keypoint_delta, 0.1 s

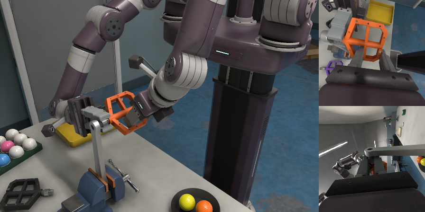R -124 360 538, 67 -26 -69, 16 97 -20, 18. L -48 373 580, -45 77 46, 72 0 70, 45. Base. Camera 614, 1 51 86, 100 -1 0

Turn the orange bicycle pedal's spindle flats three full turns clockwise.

R498509503498504499493468504 L501501499491497494506498507 B500500500
